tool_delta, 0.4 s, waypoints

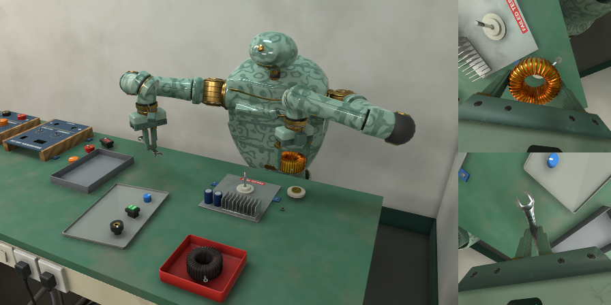R -262 563 1162, 0 100 0, -84 0 -54, 13. L 197 573 1065, -1 100 1, 91 1 42, 90. Base. Camera 694, 0 45 89, 100 0 0

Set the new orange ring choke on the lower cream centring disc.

R500500500500500500487 L500500497500500500490 B503494570
